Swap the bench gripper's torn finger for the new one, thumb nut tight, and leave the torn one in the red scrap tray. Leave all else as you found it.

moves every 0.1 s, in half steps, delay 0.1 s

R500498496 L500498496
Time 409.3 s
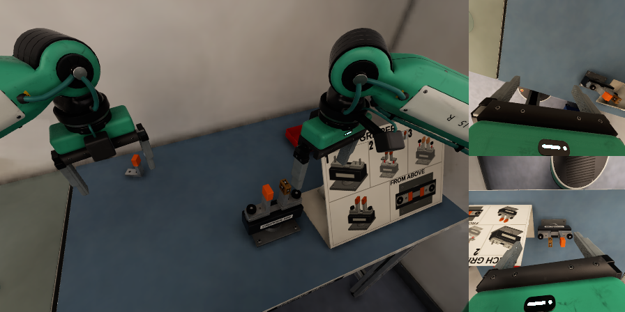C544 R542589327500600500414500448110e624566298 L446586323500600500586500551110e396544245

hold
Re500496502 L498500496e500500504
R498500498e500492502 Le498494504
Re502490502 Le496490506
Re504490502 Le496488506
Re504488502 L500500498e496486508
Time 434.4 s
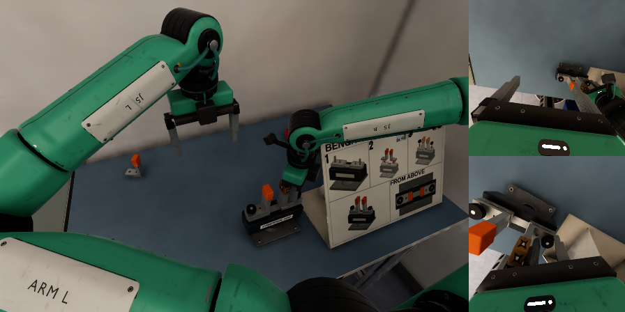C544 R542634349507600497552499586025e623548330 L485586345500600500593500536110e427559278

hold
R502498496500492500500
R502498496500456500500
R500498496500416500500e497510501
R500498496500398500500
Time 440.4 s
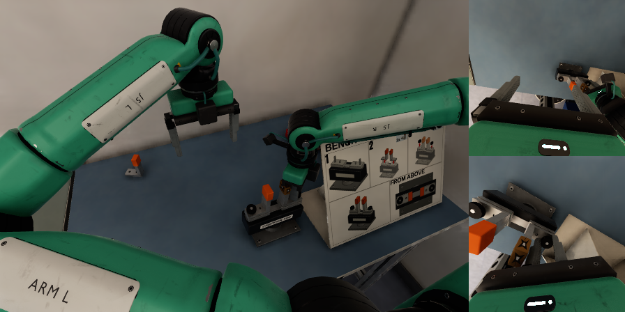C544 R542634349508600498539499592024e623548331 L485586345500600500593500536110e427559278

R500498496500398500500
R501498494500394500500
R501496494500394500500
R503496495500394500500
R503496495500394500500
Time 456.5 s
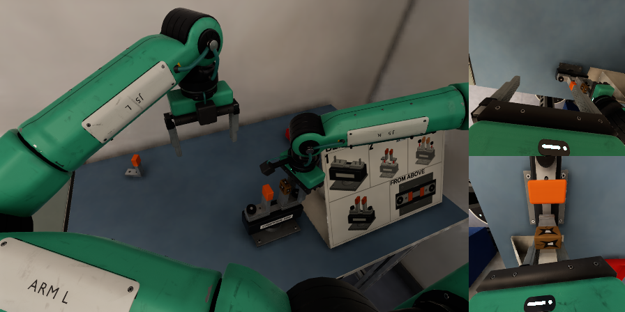C544 R542634348508600503467500594030e625551331 L485586345500600500593500536110e427559278

R503498499502606501500
R503496499499606502500
R501498498499598502500
R501498498500560500500
hold
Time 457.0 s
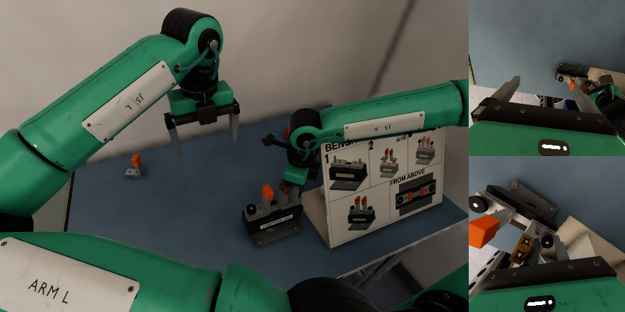C544 R542634349507600497550499586030e624549331 L485586345500600500593500536110e427559278

hold
R504498497502500501470
hold
hold
hold
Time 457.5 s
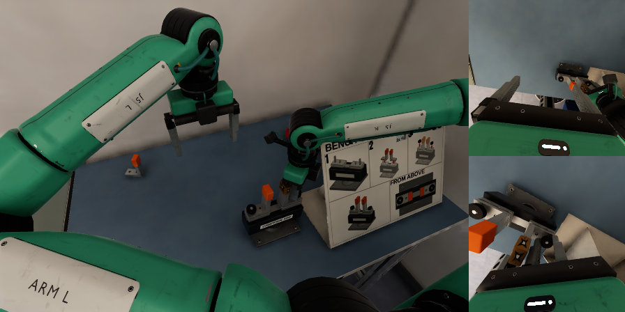C544 R542634349507600497552499586024e624549331 L485586345500600500593500536110e427559278

R502498496500492500500
R500498496500456500500e492502498
R500498496500416500500
R500498496500398500500
R500498496501396498500
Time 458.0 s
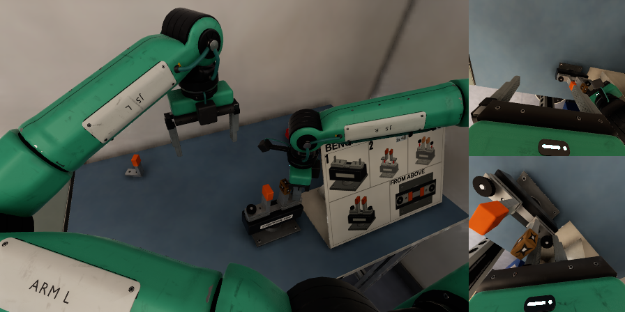C544 R542634349508600501502499600024e625550331 L485586345500600500593500536110e427559278

R501498494501394498500
R501498494500394500500
R503498495500394500500
R503498495500402500500
R503498495500438500500
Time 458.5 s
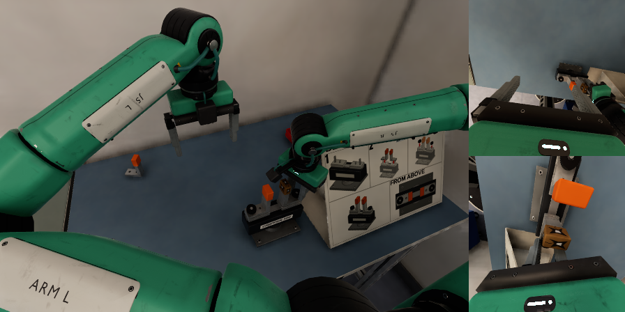C544 R542633349505600507418500557024e628552332 L485586345500600500593500536110e427559278

R501498494500478500500
hold
hold
R501498494500500500510
R501498494500500500506
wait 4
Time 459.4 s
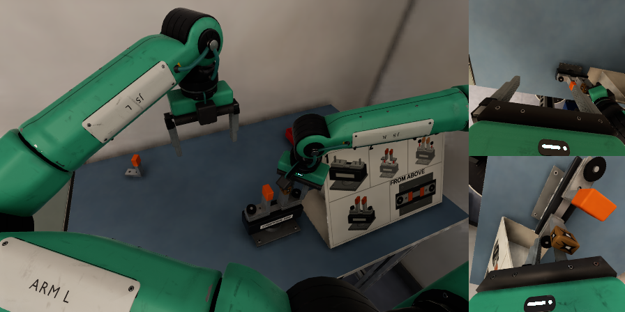C544 R542634348505600507413501549030e628552332 L485586345500600500593500536110e427559278

hold
hold
R502498501500524500500
R503498499500566500500e484494496
R501498498500594500500
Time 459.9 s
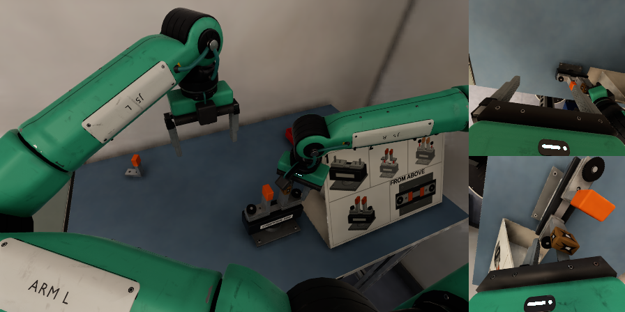C544 R542633348506600506421500561030e627552332 L485586345500600500593500536110e427559278

R501498498502604501500
R501498498502606501500
R503498499499604502500
R503498499499604502500
R503498499500606500500e491488495
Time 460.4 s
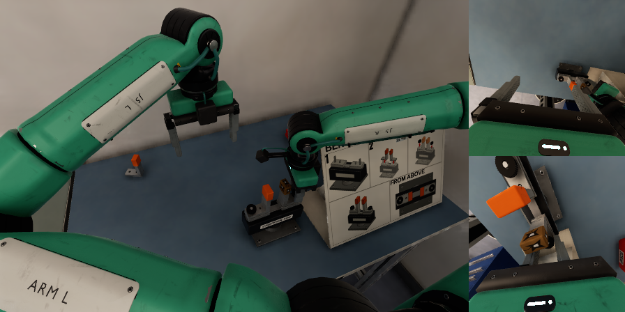C544 R542634349508600500507500600030e625550331 L485586345500600500593500536110e427559278

R501498498500580500500
R501496498502538501500
hold
R504498497
R502498496500500500470
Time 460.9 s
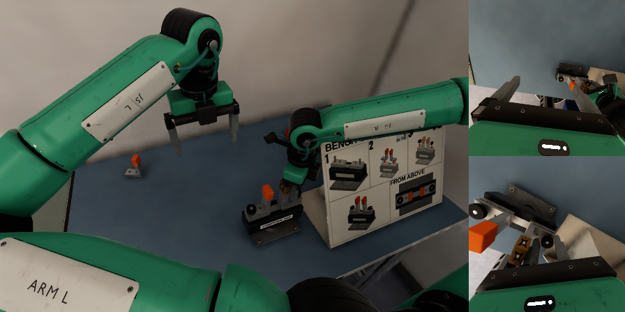C544 R542633349507600497552499586030e624548331 L485586345500600500593500536110e427559278

hold
hold
hold
hold
hold
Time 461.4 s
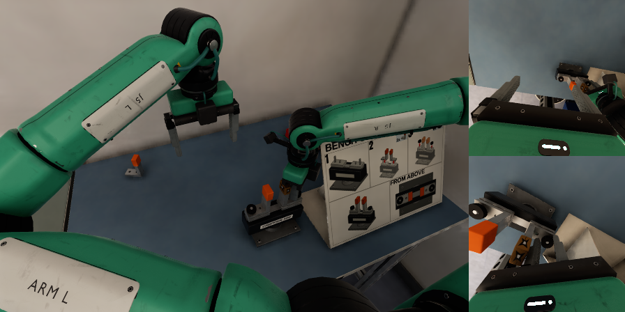C544 R542633349507600497552499586024e624548331 L485586345500600500593500536110e427559278

hold
hold
R502498496500476500500
R502498496500432500500
R500498496500404500500
R501498494500396500500
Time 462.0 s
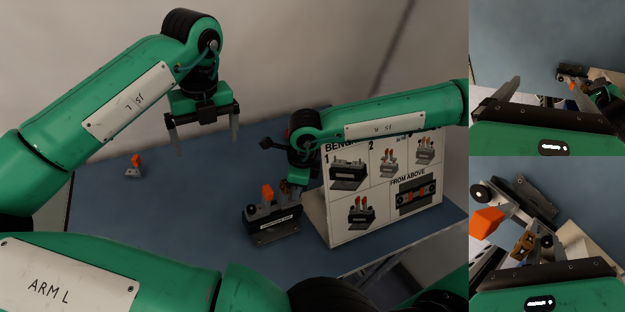C544 R542633349508600500511499599024e624550331 L485586345500600500593500536110e427559278

R501498494500396500500
R503498495500396500500
R503498495500396500500
R503498495501394498500
R503498495501418498510
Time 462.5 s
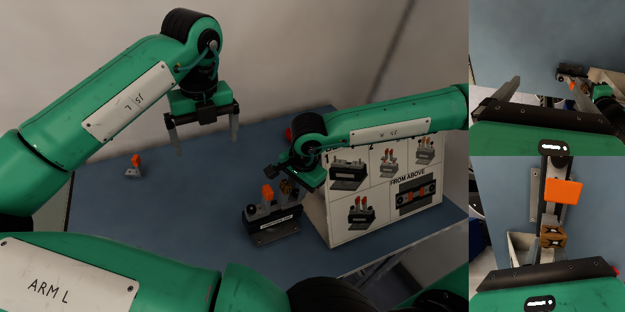C544 R542633349505600507422500563024e627552332 L485586345500600500593500536110e427559278

R503498495500460500506
hold
hold
R501500498500526500500
R501500498500568500500e482494495
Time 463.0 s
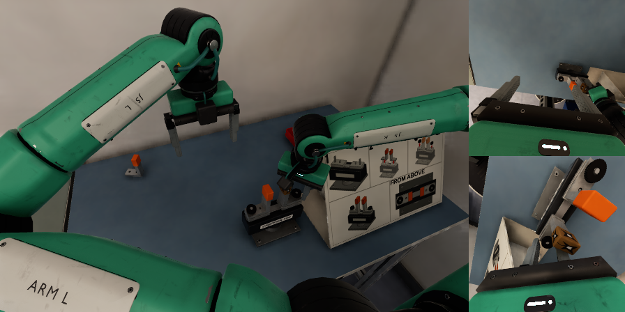C544 R542633348505600507417500555030e628553332 L485586345500600500593500536110e427559278

R500498500500596500500
R501496498500604500500
R501496498500604500500
R503498499502604501500
R503498499502604501500
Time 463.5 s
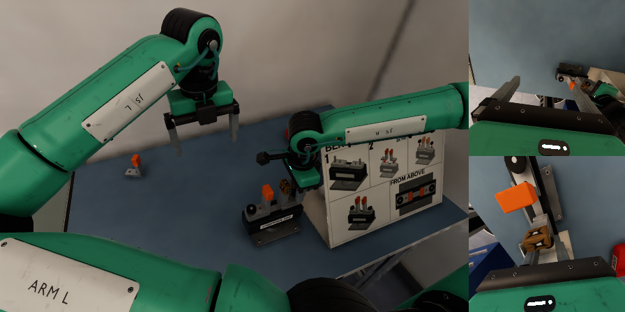C544 R542633348508600501497499600030e625550331 L485586345500600500593500536110e427559278

R503498499500606500500e493492496
R501498498500582500500
R501498498502538501500
hold
hold
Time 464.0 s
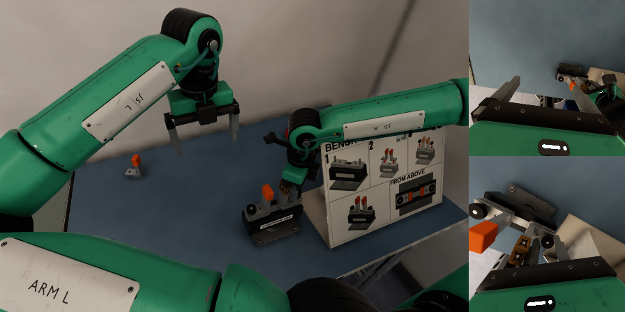C544 R542633349507600497552499586030e624549331 L485586345500600500593500536110e427559278

R502498496500498500470
R502498496
hold
hold
R502498496500476500500
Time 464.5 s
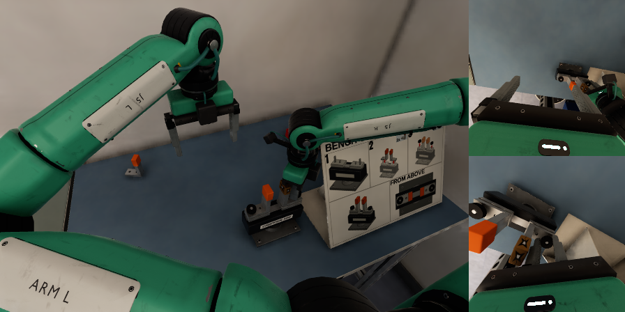C544 R542633349507600497551498586024e624549331 L485586345500600500593500536110e427559278

R500498496500434500500
R500498496500406500500
R500498496500396500500
R501498494500394500500
R501498494500394500500
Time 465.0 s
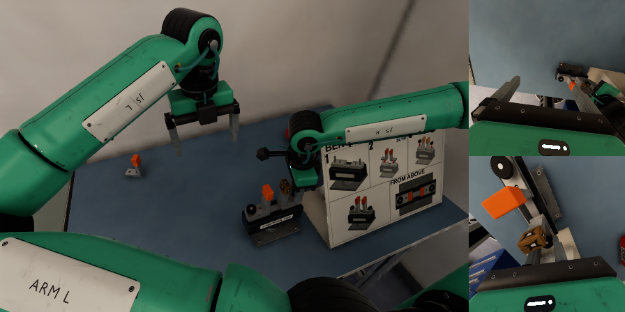C544 R542633349508600503472499596024e625551331 L485586345500600500593500536110e427559278

R503498495500394500500
R503498495500394500500e510504503
R503498495500420500510
R503498495500462500506
R502498496500490500500
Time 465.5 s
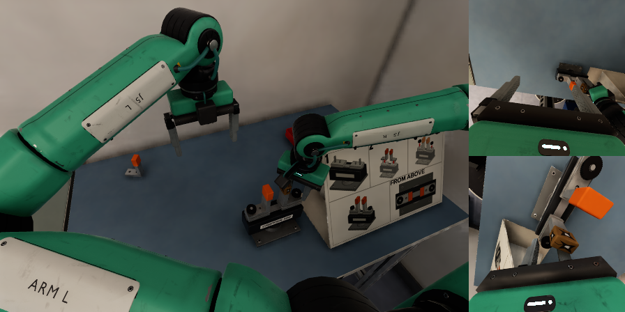C544 R542633348504600507413500550030e628552332 L485586345500600500593500536110e427559278

R501498498
R501498498500524500500
R501498498500566500500
R501498498500596500500
R501498498500604500500
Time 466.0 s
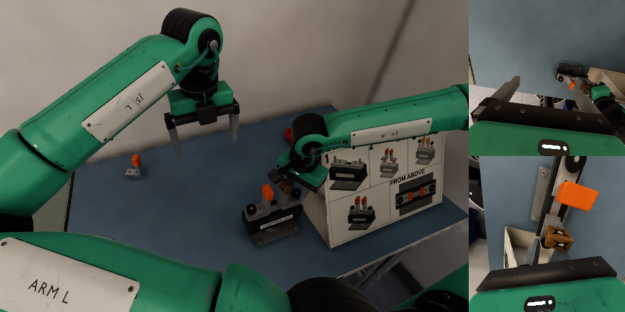C544 R542633348507600505441500581030e626551332 L485586345500600500593500536110e427559278

R501498498500604500500
R503498499502604501500
R503498499502604501500
R503496499500606500500
R501498498500582500500e493492496
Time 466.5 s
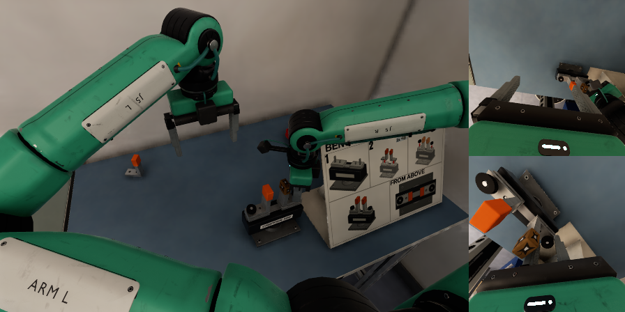C544 R542633349508600498536499593030e624550331 L485586345500600500593500536110e427559278

R501498498500538500500
hold
hold
R504498497500500500470
hold
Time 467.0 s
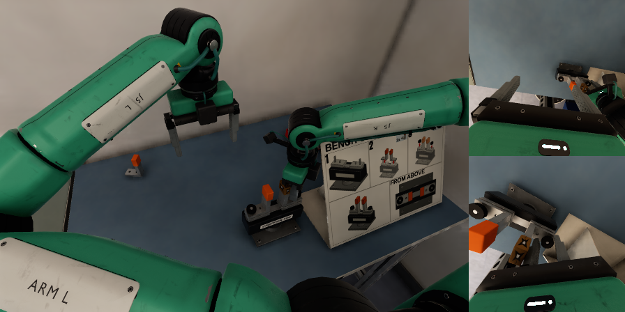C544 R542633349507600497551499586026e624549331 L485586345500600500593500536110e427559278

hold
hold
R502498496502476501500
R500498496500434500500
R500498496500404500500
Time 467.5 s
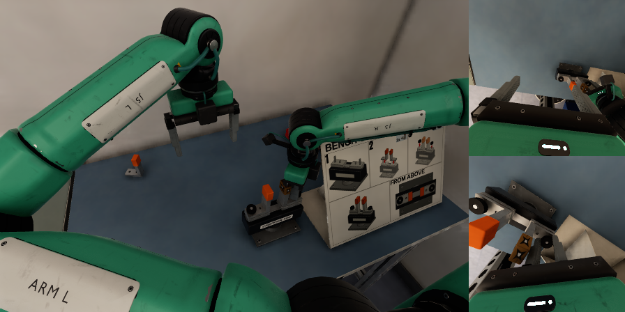C544 R542633349508600498530499595024e624550331 L485586345500600500593500536110e427559278

R500498496500396500500
R501498494500394500500
R501498494500394500500
R503498495500394500500
R503498495500394500500
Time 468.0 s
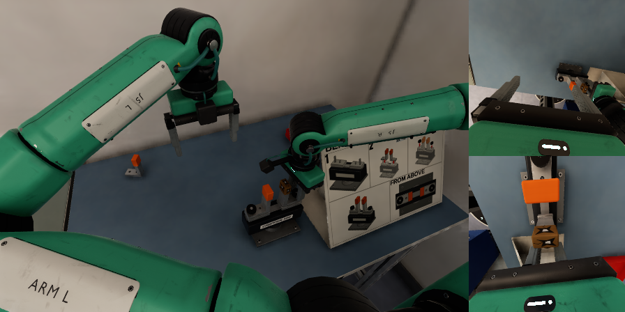C544 R542633349506600506437500577024e627552332 L485586345500600500593500536110e427559278

R503498495500418500500
R503498495500462500500
R501498494500490500500
hold
hold
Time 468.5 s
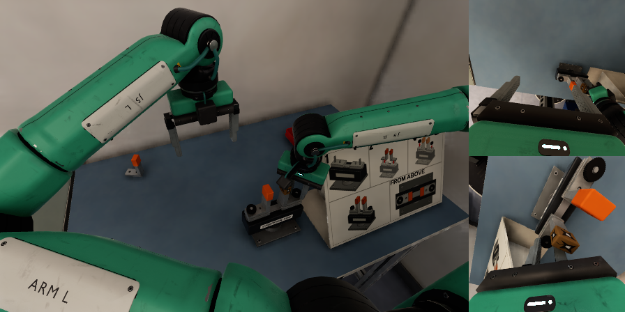C544 R542633349504600507413500549024e628553332 L485586345500600500593500536110e427559278

R501498494500500500510
R501498494500502500506
hold
R503498499500500500500
R503498499500524500500e490494497
R501498498500566500500
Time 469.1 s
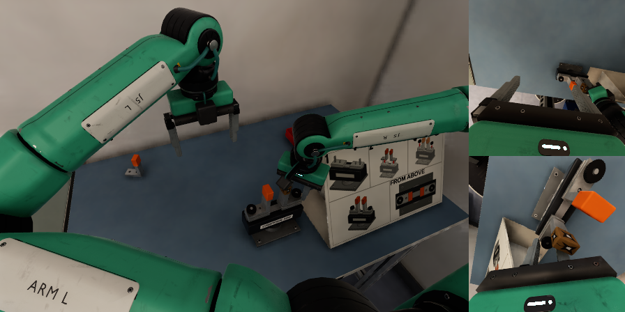C544 R542633348505600507414500551030e628552332 L485586345500600500593500536110e427559278

R501498498500596500500
R501498498500604500500
R501498498502604501500
R503498499502604501500
R503498499500606500500
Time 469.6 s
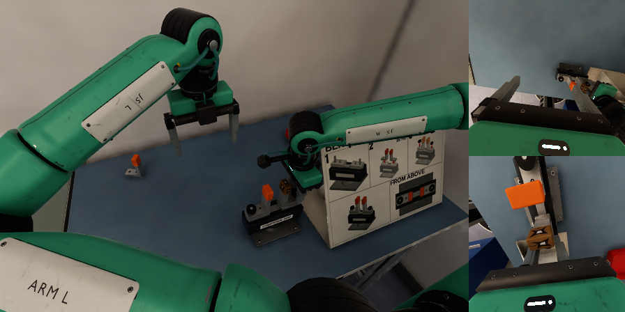C544 R542633348508600502487499599030e625551331 L485586345500600500593500536110e427559278

R503498499500606500500
R501498498502580501500e495492497
R501498498502538501500
hold
hold
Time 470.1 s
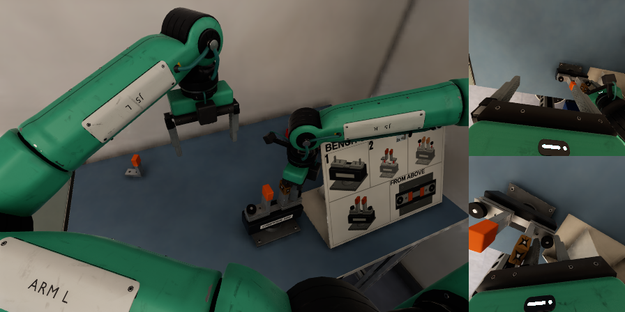C544 R542633349507600497552499586030e624549331 L485586345500600500593500536110e427559278

R503498499500500500470
hold
hold
hold
R502496496500476500500
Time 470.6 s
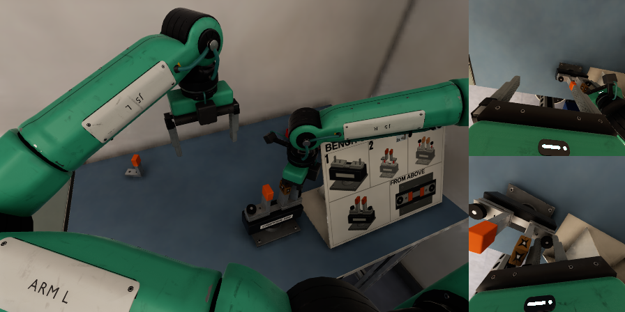C544 R542633349507600497552499586024e624549331 L485586345500600500593500536110e427559278

R502496496500432500500
R502494496500404500500
R503494495500398500500
R503494495500396500500
R503492495500394500500
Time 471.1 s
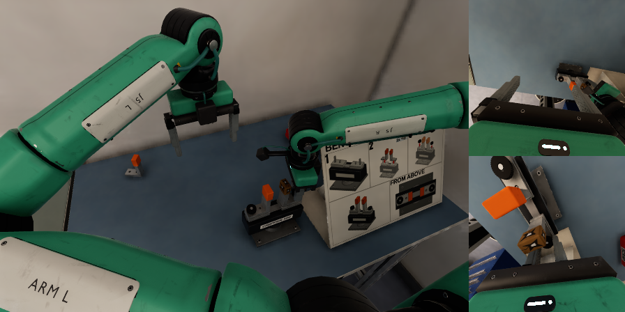C544 R542633349508600503472499596024e626551332 L485586345500600500593500536110e427559278

R503492495500394500500
R503490495500396500500e508500502
R503490495501420498500e506500501
R503490495501462498500e500502500
R503490495500490500500e496500500
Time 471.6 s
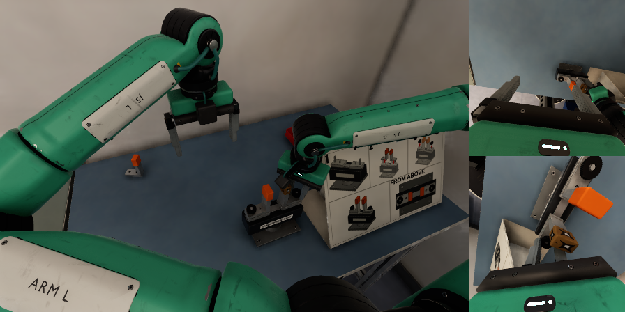C544 R542633349504600508413500549024e629552332 L485586345500600500593500536110e427559278

hold
hold
R503490495500502500510
R503490495498502499506
hold
